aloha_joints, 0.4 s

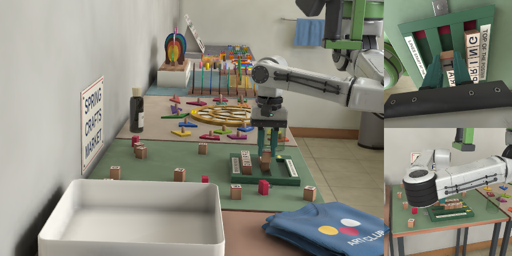R joints -100 79 89 123 -81 -97 68, 596 214 73, 0 0 -100, 100 -1 0, 24. Torso joints 327. Base. Camera 769 1768 508, 2 -97 -24, -100 -3 3
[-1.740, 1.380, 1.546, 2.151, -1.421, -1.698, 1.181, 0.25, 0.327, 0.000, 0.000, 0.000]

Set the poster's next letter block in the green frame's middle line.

[-1.741, 1.367, 1.565, 2.146, -1.399, -1.689, 1.189, 0.00, 0.327, 0.000, 0.000, 0.001]
